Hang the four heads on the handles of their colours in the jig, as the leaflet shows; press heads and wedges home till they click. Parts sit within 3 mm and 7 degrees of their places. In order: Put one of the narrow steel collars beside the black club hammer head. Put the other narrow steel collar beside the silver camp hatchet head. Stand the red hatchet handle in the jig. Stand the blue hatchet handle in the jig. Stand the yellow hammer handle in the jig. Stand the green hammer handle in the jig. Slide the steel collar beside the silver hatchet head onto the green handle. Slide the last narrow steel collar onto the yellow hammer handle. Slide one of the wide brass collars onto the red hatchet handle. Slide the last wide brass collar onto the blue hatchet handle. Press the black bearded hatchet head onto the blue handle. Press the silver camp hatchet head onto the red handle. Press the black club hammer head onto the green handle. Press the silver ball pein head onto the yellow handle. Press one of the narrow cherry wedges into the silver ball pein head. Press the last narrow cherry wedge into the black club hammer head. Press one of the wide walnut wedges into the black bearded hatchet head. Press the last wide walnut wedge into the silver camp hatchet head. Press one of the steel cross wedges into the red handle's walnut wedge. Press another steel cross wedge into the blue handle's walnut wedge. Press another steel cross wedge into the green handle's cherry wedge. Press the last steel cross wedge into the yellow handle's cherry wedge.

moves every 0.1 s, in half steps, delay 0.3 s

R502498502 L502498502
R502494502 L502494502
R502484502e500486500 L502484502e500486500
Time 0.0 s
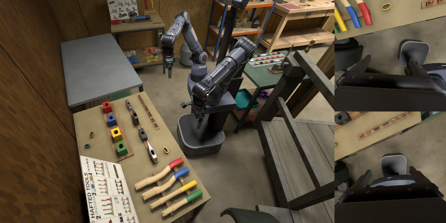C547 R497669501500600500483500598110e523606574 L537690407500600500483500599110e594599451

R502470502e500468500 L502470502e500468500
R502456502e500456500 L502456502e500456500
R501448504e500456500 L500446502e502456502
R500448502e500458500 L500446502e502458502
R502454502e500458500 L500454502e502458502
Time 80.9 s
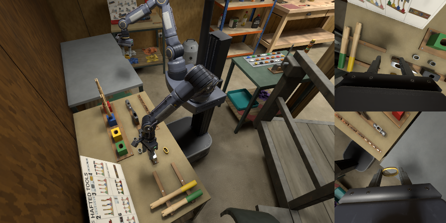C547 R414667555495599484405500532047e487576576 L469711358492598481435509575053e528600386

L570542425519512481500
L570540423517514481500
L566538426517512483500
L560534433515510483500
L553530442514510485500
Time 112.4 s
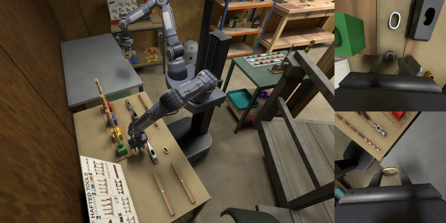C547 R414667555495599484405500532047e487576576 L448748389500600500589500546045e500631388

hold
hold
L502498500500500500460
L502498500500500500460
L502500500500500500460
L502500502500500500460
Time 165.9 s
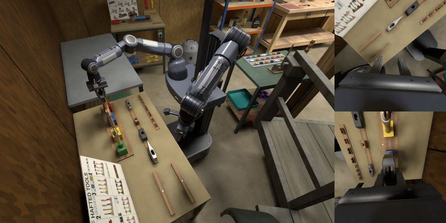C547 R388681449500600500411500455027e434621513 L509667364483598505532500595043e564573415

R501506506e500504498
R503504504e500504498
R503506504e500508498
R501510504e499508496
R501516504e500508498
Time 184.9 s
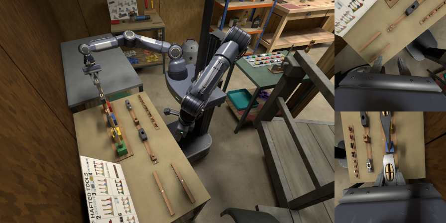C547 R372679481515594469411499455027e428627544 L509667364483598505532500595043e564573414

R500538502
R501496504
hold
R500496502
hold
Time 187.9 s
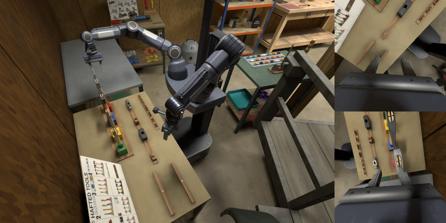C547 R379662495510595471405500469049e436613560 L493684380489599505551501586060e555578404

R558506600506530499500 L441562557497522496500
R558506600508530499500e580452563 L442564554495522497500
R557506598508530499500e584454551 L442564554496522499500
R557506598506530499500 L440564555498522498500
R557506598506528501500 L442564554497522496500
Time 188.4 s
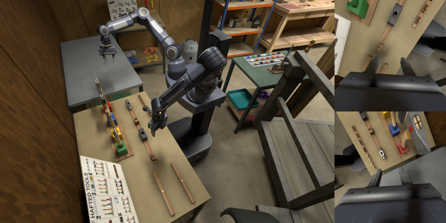C547 R394664521502597475400501496049e456599582 L477702395494600504568502573060e535587396

R555506596506528501500 L441562557495524497500
R552506591506526499500 L441564557495524497500
R545504575506522499500 L444560552495522497500
R534502555506518499500 L451554545498520498500
R525500540504512499500e529482491 L456548542498516498500
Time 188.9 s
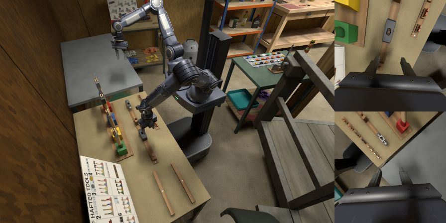C547 R409667546496598480403500522049e480585586 L461720410498600502582501557060e510600397

R514500520 L469534530498512498500
L479522522498508500500
R504498499500500500500 L490512510
L498502502500502500500
hold
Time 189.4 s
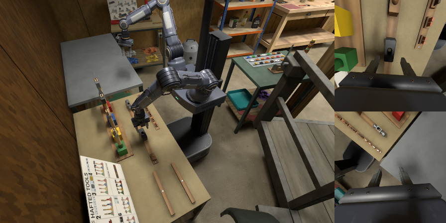C547 R414667555494598483405500531049e488580584 L450731420500600500589500545060e496611403

R502498500
hold
hold
hold
hold
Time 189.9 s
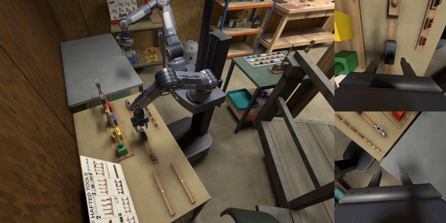C547 R414667555494598483405500531049e488580584 L450731420500600500590500545060e495611403

hold
L502500498
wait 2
L504498499
hold
L502500500
L502512500
L502526500
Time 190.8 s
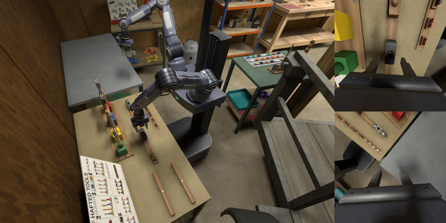C547 R414667555494598483405500531049e488580584 L450731420500600500590500545060e495611403

L502538500
L502542500
L502540500
L502536500
L502534500
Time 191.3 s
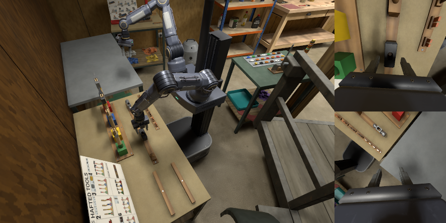C547 R414667555494598483405500531049e488580584 L450739420500600500590500545060e492616403

L502532500
L502530500
L502522500
L502512500
hold
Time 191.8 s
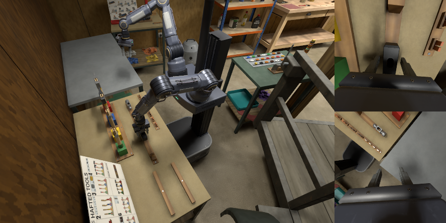C547 R414667555494598483405500531049e488580584 L450748420500600500590500544060e489622404

hold
hold
L502498500500500502460
L502498500500500502460
L502498500500500500460
hold
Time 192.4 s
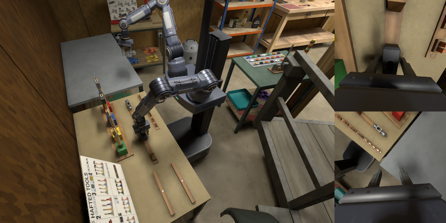C547 R414667555494598483405500531049e488580584 L450750420500600500590500545060e488625404

L502500500500500500460
L502500500500500500460
L502500500500500500490
L502500500500500500490
L502500500500500500490
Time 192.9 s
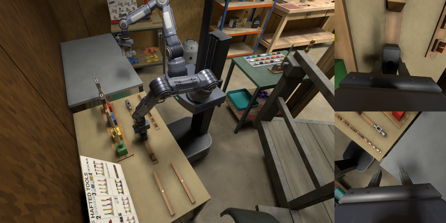C547 R414667555494598483405500531049e488580584 L450750420500600500590500545038e488625404

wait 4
L502484500
L502466500
L500448500e523464490
L500432500
L499418496
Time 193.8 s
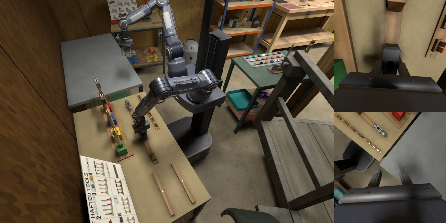C547 R414667555494598483405500531049e488580584 L450749420500600500589500545038e489623404

L495408493
L492398487
L487394482
L479392473
L472396468
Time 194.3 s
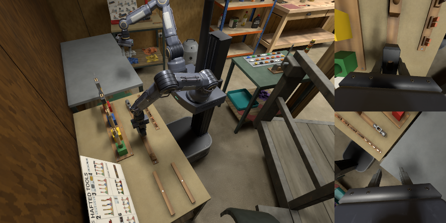C547 R414667555494598483405500531049e488580584 L449730419500600500589500545038e498609402

L467402459
L462406454
L456410447
L456420447
L457432449
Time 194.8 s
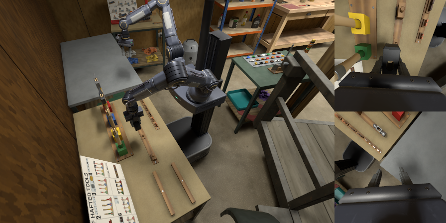C547 R414667555494598483405500531049e488580584 L442704411500600500590500545038e506600400

L461440452
L472456464
L481468475
L492482489
hold
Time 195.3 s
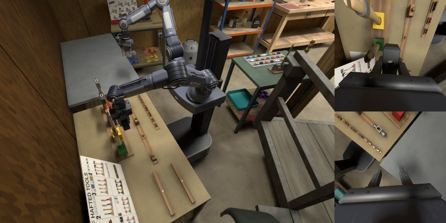C547 R414667555494598483405500531049e488580584 L430686397500600500590500545038e505602400

hold
hold
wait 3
L491494493
L478494488
L467496483
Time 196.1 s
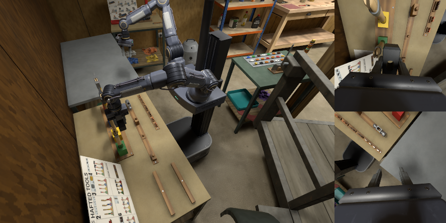C547 R414667555494598483405500531049e488580584 L428684395500600500590500545038e504603401

L464496482
L469500483
L475504486498502502500
L486506492
L497508496
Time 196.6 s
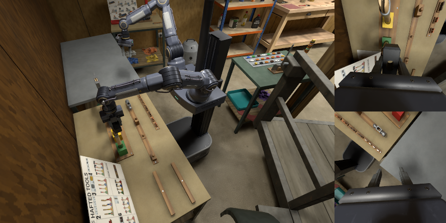C547 R414667555494598483405500531049e488580584 L421684391500600500589500545038e496610402

L502506500
L504508499
L502506500
L504504499
hold
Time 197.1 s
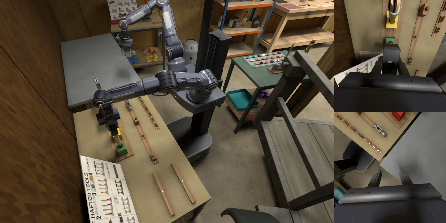C547 R414667555494598483405500531049e488580583 L418688390499600500590501544038e494613402

L504494501
hold
hold
hold
hold
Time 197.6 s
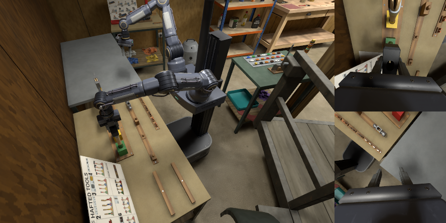C547 R414667555494598483405500531049e488580584 L418690390499600499590501544038e494614402

L502496500
L502500500
L504504499
L504504499
L502504500500498500500
L502504500
L502504502
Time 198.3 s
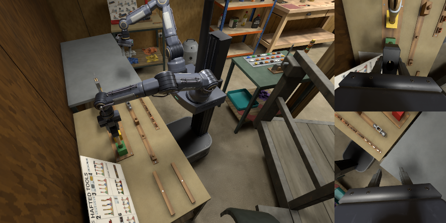C547 R414667555494598483405500531049e488580584 L418691390499600499590501544038e494614402

L504504501
L504504501
L504504499
L502504500
L502504500
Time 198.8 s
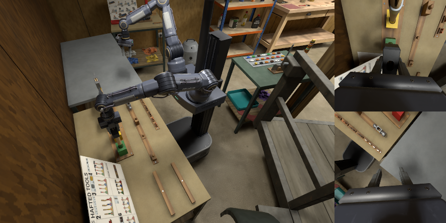C547 R414667555494598483405500531049e488580584 L418694390500600500590501545038e494616402

L502504500
L504504499
L504506499
L504510499
L504516499
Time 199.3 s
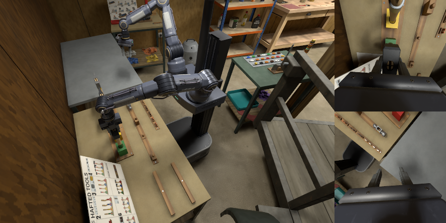C547 R414667555494598483405500531049e488580584 L418697390499600500590501545038e493617401

L504520499
L504524499
L504528499
L504532499
L504536499
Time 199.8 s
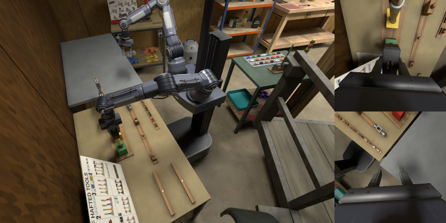C547 R414667555494598483405500531049e488580584 L418697390499600499589501545038e493617402

L502494498500500500500
L504494497
hold
hold
hold
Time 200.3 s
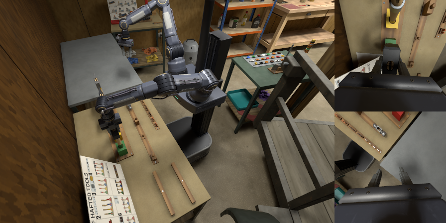C547 R413667555494598483405500531049e487580584 L417697390500600500589500545038e493618402

hold
L504500501500500500522
hold
hold
hold
hold
